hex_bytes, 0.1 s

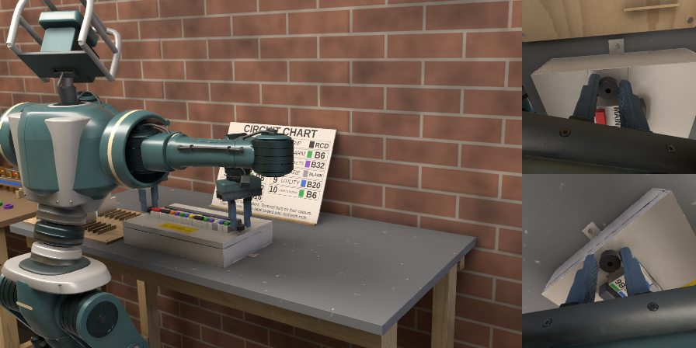R -70 487 1521, 0 100 0, -89 0 -46, 29. L -346 489 1723, 0 100 -1, 80 0 60, 24. Base. Camera 569, -1 23 97, 100 3 0

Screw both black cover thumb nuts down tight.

7F77F47FF8007FF57DA338048098007E97FE9BAB12800800800
